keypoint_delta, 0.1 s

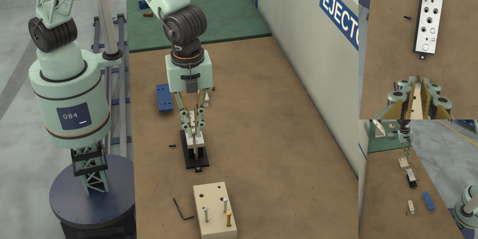R -20 860 1028, 1 100 -2, 99 -1 11, 11. Base. Camera 1944, -5 62 78, 100 7 0

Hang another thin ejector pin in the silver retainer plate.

R493501555503500506494500505 B500500500
